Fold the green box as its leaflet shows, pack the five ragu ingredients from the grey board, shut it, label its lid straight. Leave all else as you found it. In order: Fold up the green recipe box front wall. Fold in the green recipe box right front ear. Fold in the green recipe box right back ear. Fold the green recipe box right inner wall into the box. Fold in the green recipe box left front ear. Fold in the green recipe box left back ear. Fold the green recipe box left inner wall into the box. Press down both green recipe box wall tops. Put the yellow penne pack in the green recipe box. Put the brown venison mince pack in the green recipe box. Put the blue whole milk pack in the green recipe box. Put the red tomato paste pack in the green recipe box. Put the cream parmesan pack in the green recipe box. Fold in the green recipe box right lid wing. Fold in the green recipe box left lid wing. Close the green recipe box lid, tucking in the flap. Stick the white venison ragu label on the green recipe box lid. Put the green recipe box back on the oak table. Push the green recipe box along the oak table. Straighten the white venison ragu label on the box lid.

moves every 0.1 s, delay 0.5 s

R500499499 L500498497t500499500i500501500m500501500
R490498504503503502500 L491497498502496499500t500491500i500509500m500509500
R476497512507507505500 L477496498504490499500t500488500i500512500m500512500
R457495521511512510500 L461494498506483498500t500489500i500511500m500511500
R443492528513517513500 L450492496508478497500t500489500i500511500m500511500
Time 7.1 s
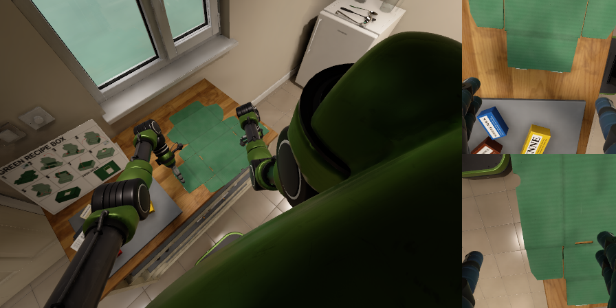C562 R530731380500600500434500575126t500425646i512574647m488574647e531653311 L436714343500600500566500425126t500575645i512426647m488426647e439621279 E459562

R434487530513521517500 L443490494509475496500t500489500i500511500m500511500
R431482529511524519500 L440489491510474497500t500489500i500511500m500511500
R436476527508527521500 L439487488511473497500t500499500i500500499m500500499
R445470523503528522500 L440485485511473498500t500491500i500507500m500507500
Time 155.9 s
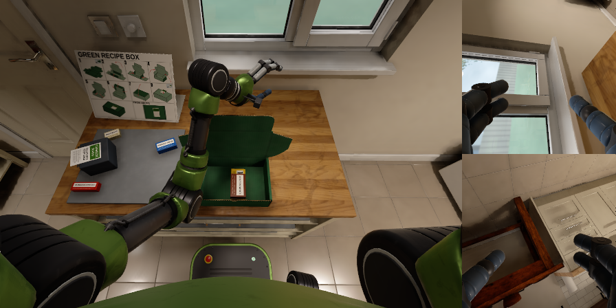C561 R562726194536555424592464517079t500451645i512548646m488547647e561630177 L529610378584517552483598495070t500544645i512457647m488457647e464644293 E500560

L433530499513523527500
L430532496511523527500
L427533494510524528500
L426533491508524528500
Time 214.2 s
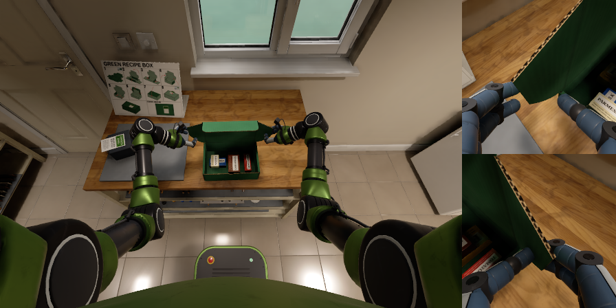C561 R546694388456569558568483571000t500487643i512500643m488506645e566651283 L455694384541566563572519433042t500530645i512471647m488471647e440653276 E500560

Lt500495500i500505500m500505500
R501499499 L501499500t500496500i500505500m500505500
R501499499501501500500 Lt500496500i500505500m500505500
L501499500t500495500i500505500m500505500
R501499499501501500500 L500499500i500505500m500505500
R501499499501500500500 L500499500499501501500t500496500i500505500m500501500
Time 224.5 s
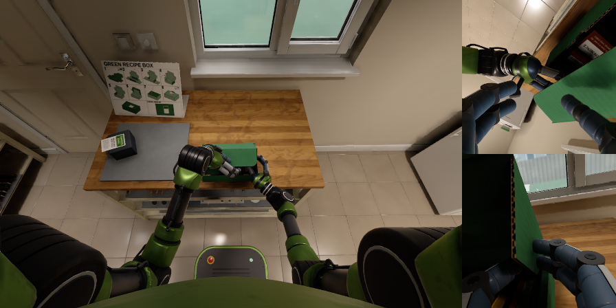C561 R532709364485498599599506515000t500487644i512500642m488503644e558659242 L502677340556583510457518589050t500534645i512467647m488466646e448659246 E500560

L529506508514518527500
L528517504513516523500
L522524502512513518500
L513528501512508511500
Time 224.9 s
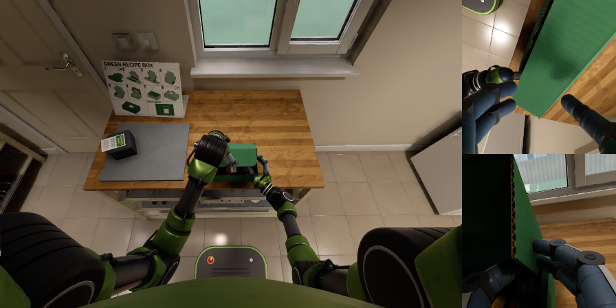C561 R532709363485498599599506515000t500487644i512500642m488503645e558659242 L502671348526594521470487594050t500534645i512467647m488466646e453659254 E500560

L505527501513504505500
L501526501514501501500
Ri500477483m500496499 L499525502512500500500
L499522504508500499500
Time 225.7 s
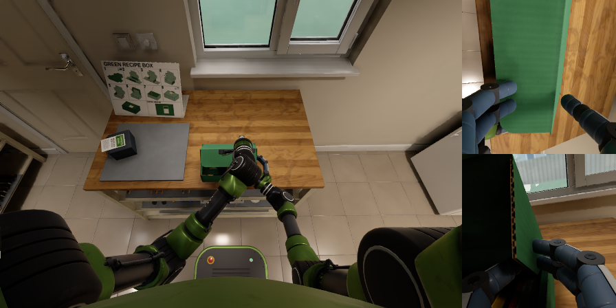C561 R532709364485498599599506515000t500487643i512500642m488503645e558659242 L512683353498588547502453588050t500534645i512467647m488467646e453659250 E500560

L499511514482500500500
L499510514479500499500
L499509512481500499500t500498500i500501500
L499506508t500499500
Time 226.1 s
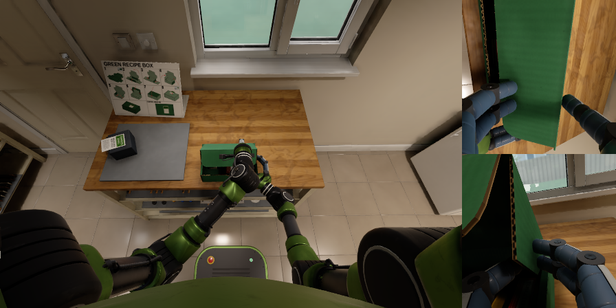C561 R532709364485498599599506515000t500487643i512500642m488503645e558659242 L512689356499589546501454589051t500535645i512467646m488467646e454659252 E500560

L499503503494501500500t500496500i500503500m500503500
Lt500494499i500505500m500505500
hold
hold
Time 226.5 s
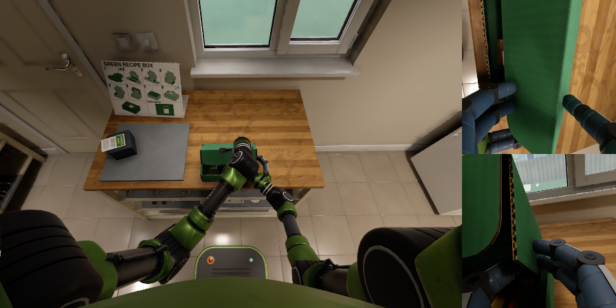C561 R532709364485498599599506515000t500487643i512500642m488503645e558659242 L512692359499595530501470595052t500535645i512466646m488467646e460657260 E500560

hold
Li500503499m500502499
Rt500517491i500480486 Lt500497500i500502500m500501500
Rt500507497i500491495m500498500 L498500499t500498500i500501500
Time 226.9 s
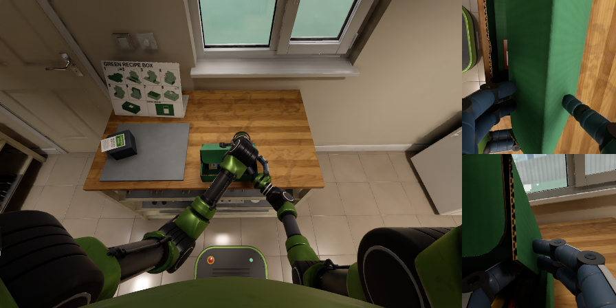C561 R532709363485498599599506515000t500487643i512500642m488503645e558659242 L512693361499598522502478598050t500535645i512467647m488468646e461656263 E500560

Rt500499500i500501500m500501500 L496499499t500499500m500501500
R500499489t500498500i500502500m500502500 L494499499499500500500i500501500m500500499
R502499474t500497500i500503500m500503500 L493499499t500499500
R506501460t500497500i500503500m500504500 L493499499t500498500
R509501452t500488501i500515503m500517501 Lt500496500i500503499m500502500
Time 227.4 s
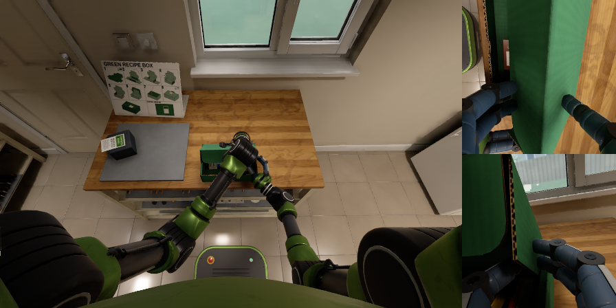C561 R532709363485498599599506515000t500487643i512501642m488503645e558659242 L512693361499598522502478598050t500534645i512467647m488468647e461656263 E500560

R511498453500503500500t500486501i500518504m500517501 Lt500494499i500505499m500504500
R512493458501507500500t500490501i500516503m500514501
R513487467501514500500t500498501i500510502 L498505495506499500500
R514481475501519500500t500503500i500506501m500503500 L499512489513499500500
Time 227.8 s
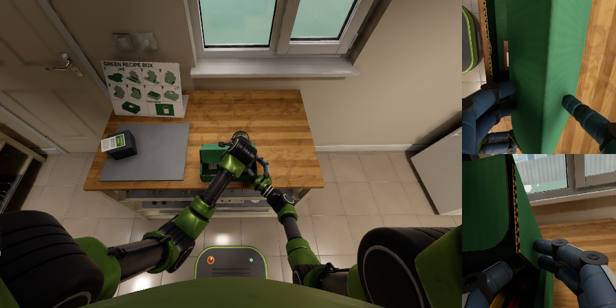C561 R533709356485498599599505515007t500482644i512504642m488507645e558659236 L510693361499598521502479598051t500535645i512466647m488467646e461657262 E500560

R515476480501523500500t500503500m500502500 L499519483519500500500t500496500i500503500m500502500
R515475482500524500500t500502500 L499523480522500501500t500497500i500502500m500501500
R511482486499519500500 L498524481522500501500t500498500i500501500m500500501
L499525483520500500500t500498500m500499500
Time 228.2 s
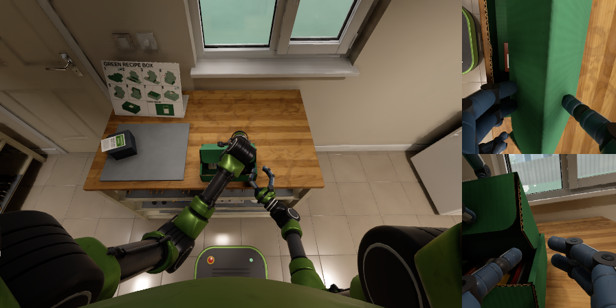C561 R536708344491497600599505509034t500471645i512521646m488522646e557657222 L510693361499598522501478598049t500534645i512467646m488468646e460657262 E500560

L499523486517501500500t500498500i500500499
L499520488514501500500
L499516489511501500500t500496500i500502500m500501500
L500513489509501500500t500493499i500505500m500504500
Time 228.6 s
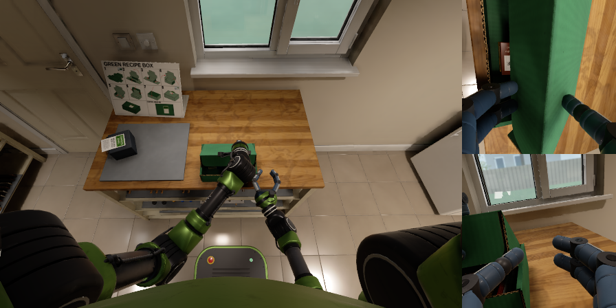C561 R542700339516497599599505484033t500474645i512524646m488524646e565653212 L510699357498591542501458591050t500535645i512468647m488468646e454659252 E500560

L500509491t500492499
L500505494i500504500
L500502497502500500500
hold
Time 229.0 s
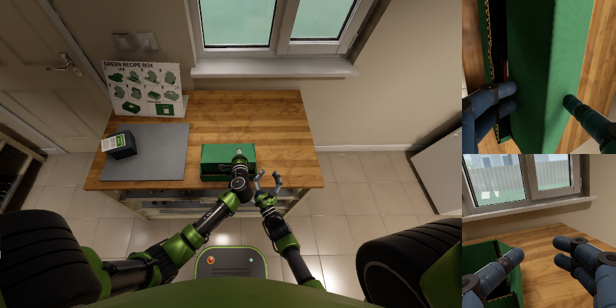C561 R543700338520498598598505480033t500474645i512524646m488524646e567653211 L510706353498583556501444583053t500536646i512466646m488467646e450659247 E500560

hold
Lt500494499i500502500m500501500
L499500496501500500500t500496499i500501500
L499502489503500500500m500499500
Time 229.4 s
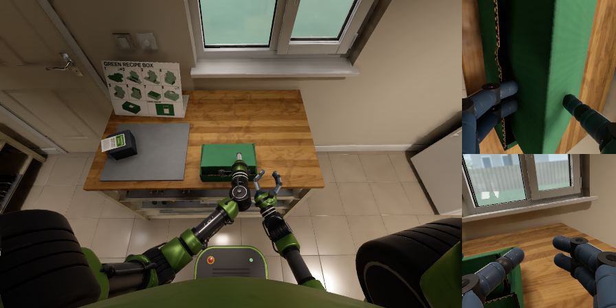C561 R543700338520498598598505480033t500474645i512524646m488524646e567653211 L510708351499580561502439580051t500536646i512468647m488469646e449659246 E500560

L498505482505500500500t500497500
L498508478505500500500t500494500m500501500
L498511479502500500500t500491499i500503499m500503500
L499514483497500500500t500492499i500502500m500502500
L499516488493500500500t500499499i500498500m500498500
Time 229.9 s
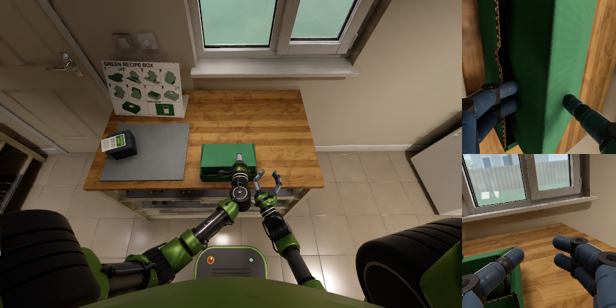C561 R543700338520498598598505480033t500474645i512524646m488524646e567653211 L510708351498579561502439579051t500536646i512467647m488468647e448659245 E500560

L500517492492500500500m500497500
L500517495492500500500i500497500
L500512497
Lt500499500
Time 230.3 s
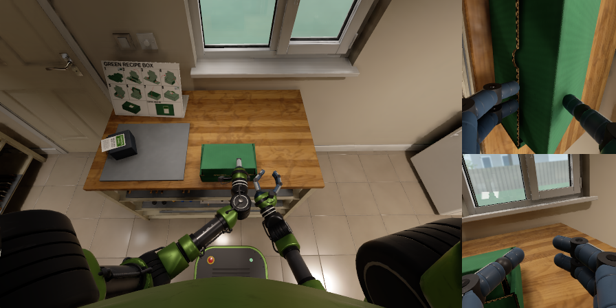C561 R543700338520498598598505480033t500474645i512524646m488524646e567653212 L510710345498577564502436577047t500534646i512470646m488470646e445659243 E500560

Lt500498500
hold
hold
L500499500t500497500
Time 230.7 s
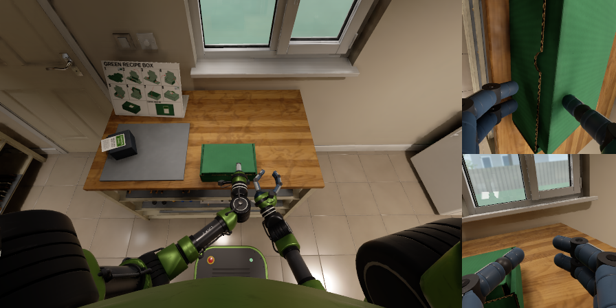C561 R543700338520498598598505480033t500474645i512524646m488524646e567653211 L510716343498582557502443582051t500536645i512467646m488468646e446659243 E500560

Lt500496500
L499504500499500499500
L499508499497500499500
hold
L499501498t500497500
L500488499
L499475498t500496500
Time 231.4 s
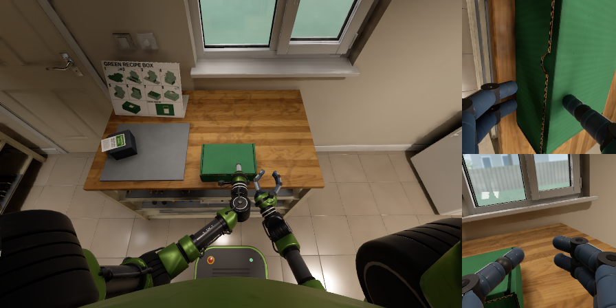C561 R543700338520498598598505480033t500474645i512524646m488524646e567653211 L510717343498582557501443582051t500535645i512467646m488467646e446659243 E500560

L500461496t500498500
L500453493t500501500
L500448491t500502500
L500450490t500502500
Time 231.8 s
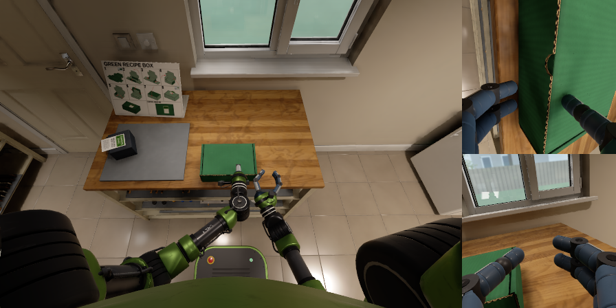C561 R543700338520498598598505480033t500474645i512524646m488524646e567653211 L510718342499584555501445584050t500534645i512467646m488467646e446659243 E500560

L499463492
Lt500501500
hold
hold
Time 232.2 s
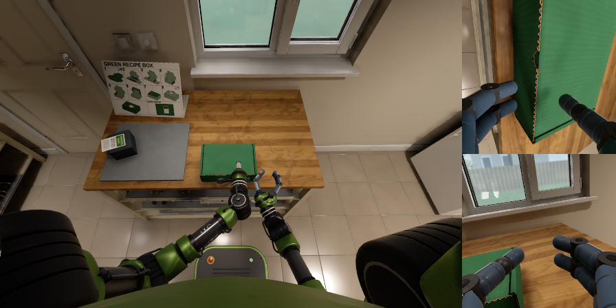C561 R543700338520498598598505480033t500474645i512524646m488524646e567653211 L510707341499584554501446584048t500532645i512467646m488467646e444659241 E500560

hold
hold
hold
hold
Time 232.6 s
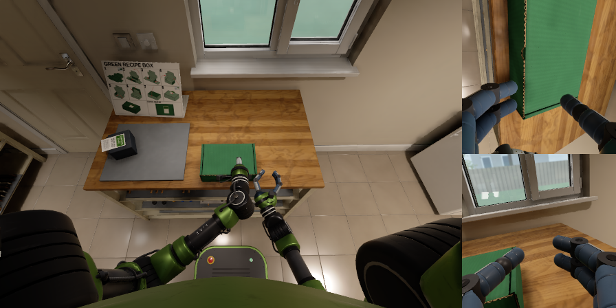C561 R543700338520498598598505480033t500474645i512524646m488524646e567653212 L510696339499584554501446584049t500534645i512467646m488467646e442659241 E500560

L500500500
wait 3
R506493489501501498500 L483501498500499500500
R513485478503502497500 L465502496499498501500
R520476465505503495500 L445502492499496501500
R522470458506504493500 L433502488498495500500
R521466455506504493500 L426502482498494499500
R518467457506504493500 L425502479497492498500
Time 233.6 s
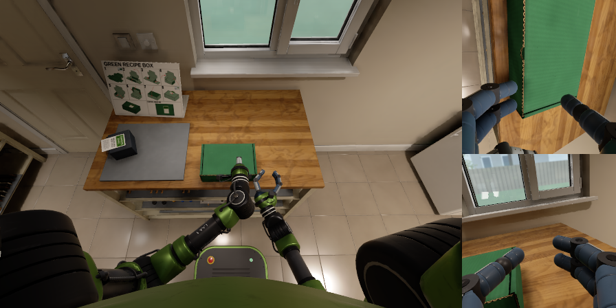C561 R543700338520498598598505480033t500474645i512524646m488524646e567652211 L510695339499584554501446584050t500534645i512467646m488467646e442659240 E500560

R513476470504503495500 L425503476497490496500
R507486483 L426504477497487494500
L428502479499485492500
L434499482501485492500
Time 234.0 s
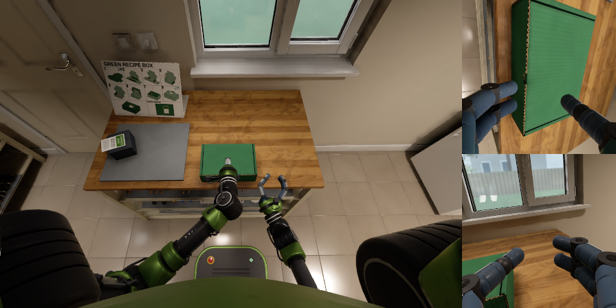C561 R549692328523492597597501477033t500474645i512524646m488524646e566646198 L493696337497585553498447585050t500534645i512467646m488467646e433657229 E500560

L454497487502488494500
L474498493
hold
L497500500500499500500
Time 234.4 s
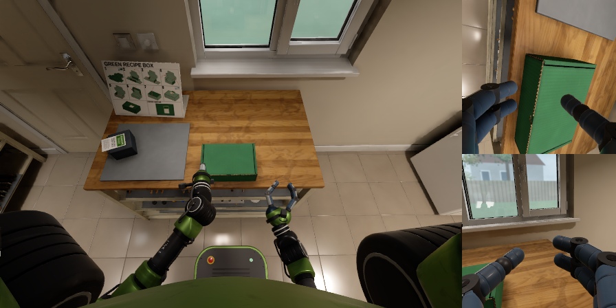C560 R553685319525487596597496475033t500474645i512524646m488524646e565642191 L466698329496587549483451585050t500534645i512467646m488467646e429652213 E500560

hold
hold
hold
hold
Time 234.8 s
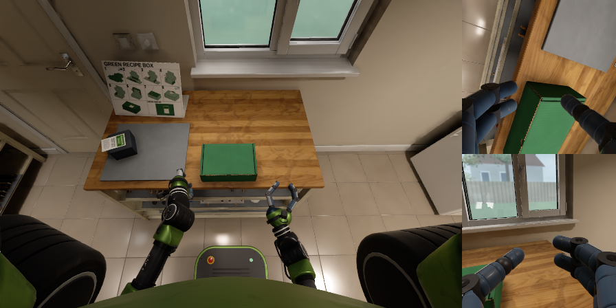C560 R553685319525487596597497474033t500474645i512524646m488524646e565642191 L455697326495586550472451582050t500534645i512467646m488467646e432648204 E500560

R501500500
R501501501
hold
hold
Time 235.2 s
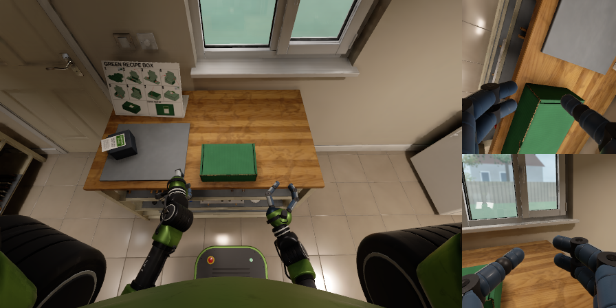C560 R553685319525487596597497474033t500474645i512524646m488524646e565642191 L454697326495587550472451582050t500534645i512467646m488467646e432648203 E500560

hold
hold
B501503500
B505511501
B511523501
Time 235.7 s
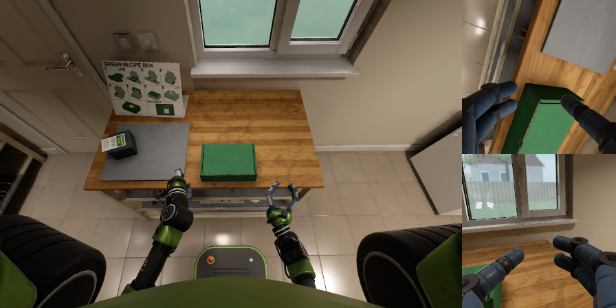C561 R553685319525487596597496474033t500474645i512524646m488524646e564642191 L454697326495587550472451582050t500534645i512467646m488467646e432648203 E500560

R497500502 B517536502
B521546502
B524553503
B526558503
B527560504
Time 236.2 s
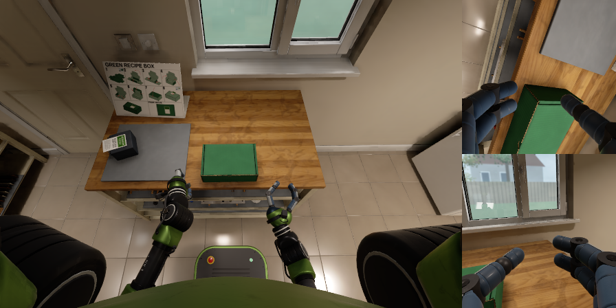C560 R552685319525487596597497474033t500474645i512524646m488524646e563642192 L453696326495586550472450582050t500534645i512467646m488467646e431648204 E500560

B527558503
B525553503
L502499500 B521546503
B516536502
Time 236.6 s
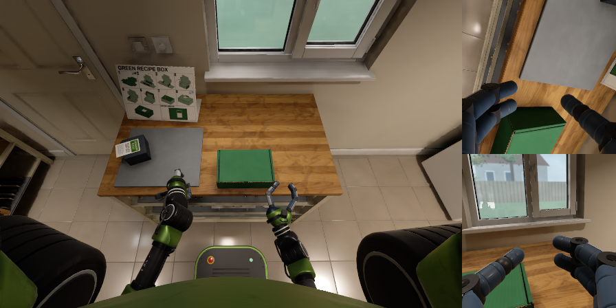C561 R553685319525487596597496474033t500474645i512524646m488524646e564642191 L454697326495587550472451582050t500534645i512467646m488467646e432648203 E500560

B511525501
B506513501
hold
hold
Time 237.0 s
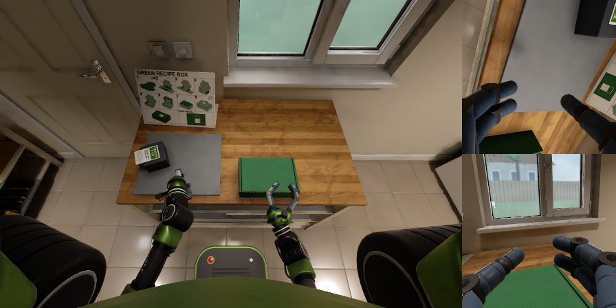C561 R554685319525487596597496474033t500474645i512524646m488524646e565642190 L455697325495587550472451583050t500534645i512467646m488467646e433648203 E500560

hold
hold
hold
L499496504494493497500t500498500i500501500m500501500
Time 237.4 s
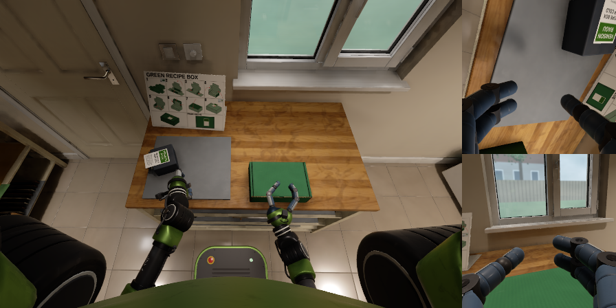C561 R554685319525487596597496474033t500474645i512524646m488524646e565642190 L456697325495587550472451583050t500534645i512467646m488467646e433648203 E500560

L502492507488486493500t500490500i500510500m500510500
L502495515482480489500t500497500i500502500m500502500
L498504522479477487500t500488497i500510498m500509498
L490511531477475485500t500495500i500505500m500505500
